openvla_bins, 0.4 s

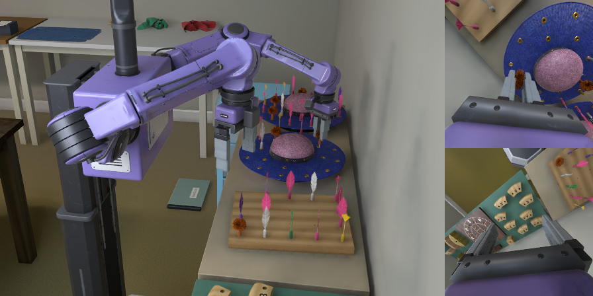R 30 14 1132, 0 89 45, 54 -38 75, 94. L 333 -47 1805, 0 89 45, -61 -36 71, 19. Base. Camera 965, 0 -89 -45

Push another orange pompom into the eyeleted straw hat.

128 128 128 128 128 128 255 140 110 197 128 128 128 28 128 128 128
